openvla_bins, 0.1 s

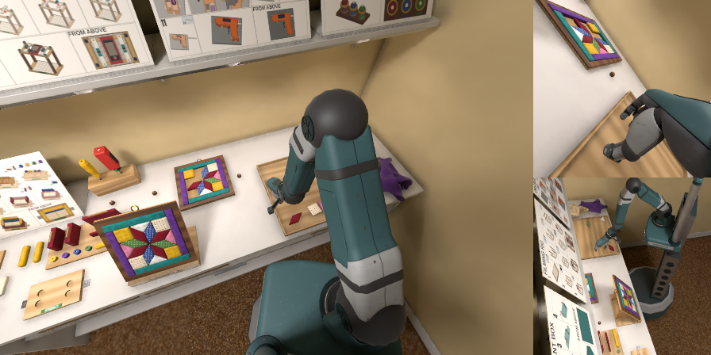R 39 74 897, 11 50 86, -47 -74 49, 35, tips 15 12 124, 15 81 125, 7 44 74. Base. Head 9 56. Camera 864, 0 -56 -83

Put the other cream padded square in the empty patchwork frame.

147 132 126 132 131 122 93 128 128 128 128 128 128 128 128 128 128 128 128 128 128
